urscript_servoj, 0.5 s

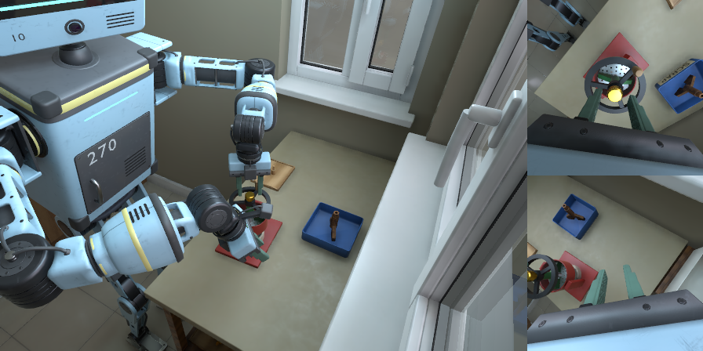R joints 93 29 -80 89 -103 64 13, 581 -63 237, 33 40 -86, 73 -69 -4, 30. L joints 99 34 -89 105 -93 89 -165, 443 127 209, 1 -1 -100, 83 55 0, 46. Torso joints 495. Base. Camera 808 -501 877, -35 68 -64, 88 47 2
servoj([1.6303, 0.5141, -1.3959, 1.5451, -1.7927, 1.1182, 0.2249]) # right
rq_move(186) # right
servoj([1.7319, 0.5852, -1.5498, 1.8381, -1.6308, 1.5617, -2.8744]) # left
rq_move(149) # left
set_torso([0.495])
set_base([0.000, 0.000, 0.0000])

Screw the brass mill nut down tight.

servoj([1.6303, 0.5146, -1.3959, 1.5460, -1.7929, 1.1182, 0.2254]) # right
servoj([1.7791, 0.8662, -1.4830, 2.1229, -1.7340, 1.5049, -2.8714]) # left
set_base([0.000, 0.000, -0.0001])
